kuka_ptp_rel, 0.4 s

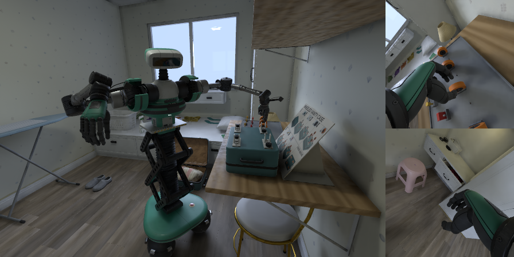R joints 133 98 -107 115 -114 87 -131, 423 -490 1116, 1 1 -100, 82 -57 0, 42, tips 15 18 125, 21 75 125, 4 76 125, -12 76 122, -28 78 109. L joints 112 80 -119 82 64 -98 121, 394 627 957, 0 -1 -100, 50 -87 1, 30, tips 15 -24 125, 23 -70 125, 6 -70 125, -10 -40 66, -21 -39 60. Torso joints 287. Base. Camera 1103 -626 1336, -75 59 -30, 63 78 -4

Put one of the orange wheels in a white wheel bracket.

R: PTP_REL {A1 0.02, A2 -0.01, A3 0.02, A4 0.08, A5 -0.01, A6 0.07, A7 0.06}
R: GRIP(42.1)
L: PTP_REL {A1 0.05, A2 0.56, A3 0.15, A4 0.46, A5 0.04, A6 -0.12, A7 0.01}
L: GRIP(30.8)
